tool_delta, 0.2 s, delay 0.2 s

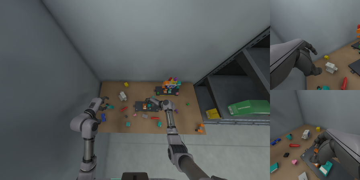R 108 848 219, -62 74 -26, -41 -3 91, 36, tips 15 21 125, 23 73 126, 5 70 122, -11 40 66, -27 38 59. L -214 651 186, 29 91 30, -7 33 -94, 31, tips 15 -14 125, 23 -78 126, 5 -44 74, -11 -40 66, -27 -38 60. Base. Head 0 66. Camera 980, 0 91 41, 100 0 0

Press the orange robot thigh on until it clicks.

R505495493500499500506t500500500i500500500m500512509r500500500l500500500 L501503499500500500501t500501500i500500500m500500500r500500500l500500500 B500500500
